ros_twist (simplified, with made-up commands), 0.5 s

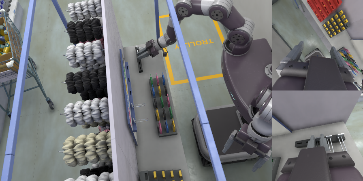R 554 -384 48, 86 1 -50, 1 -100 -1, 20. L 272 396 391, 28 27 -92, 71 -71 0, 94. Base. Camera 551 585 1246, 4 -51 -86, -99 12 -12

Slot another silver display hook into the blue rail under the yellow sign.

right_twist: {linear: {x: 0.002, y: 0.023, z: 0.149}, angular: {x: 0.00, y: 0.00, z: 0.00}}
right_gripper: {position: 0.012}
left_twist: {linear: {x: 0.001, y: 0.000, z: 0.000}, angular: {x: 0.00, y: 0.00, z: 0.00}}
left_gripper: {position: 0.094}
cmd_vel: {linear: {x: 0.000, y: 0.000}, angular: {z: 0.000}}
